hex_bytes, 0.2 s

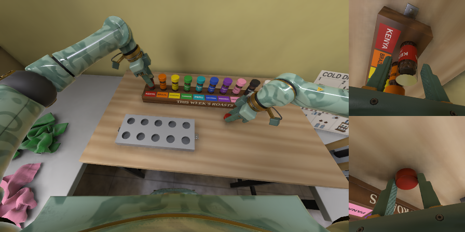R 248 428 288, -28 94 20, -57 0 -82, 35. L -111 361 449, 34 94 4, -8 -1 100, 49. Base. Head 0 56. Camera 450, 0 83 56, 100 0 0

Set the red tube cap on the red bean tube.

72C807715800800800C807CC8067768008008008DA800800800800800
